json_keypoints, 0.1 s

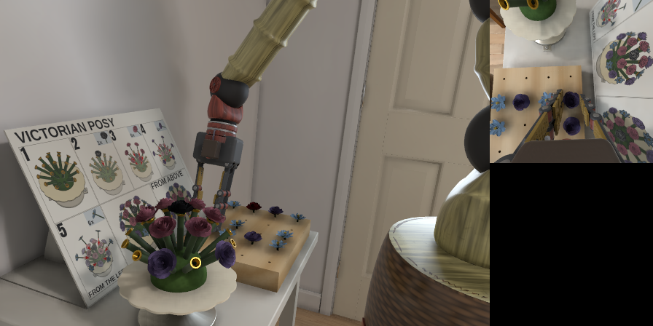R 530 -103 68, 7 30 -95, 97 -22 1, 34. Base. Camera 368 641 390, 11 -96 -25, -99 -14 7
{"arm": {"points": [521.4, -138.8, 181.8, 503.9, -96.8, 67.5, 556.8, -109.0, 67.9]}, "base": [0.0, 0.0, 0.000]}

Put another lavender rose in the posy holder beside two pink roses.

{"arm": {"points": [521.5, -138.5, 195.3, 505.3, -96.8, 81.0, 555.8, -108.5, 81.3]}, "base": [0.0, -0.1, 0.000]}
